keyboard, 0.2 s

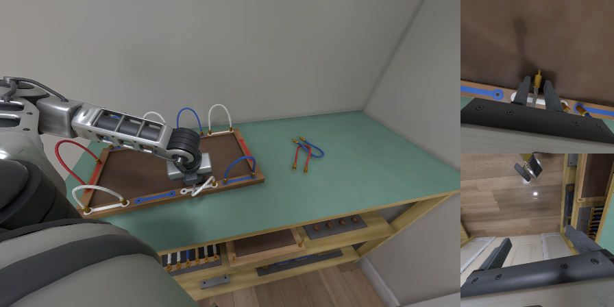R 388 247 -40, 0 100 0, -34 0 94, 110. L -117 426 359, -9 94 34, 97 0 24, 28. Base. Head 35 41. Camera 1301, 0 66 75, 100 0 0

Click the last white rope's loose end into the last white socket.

L> x27
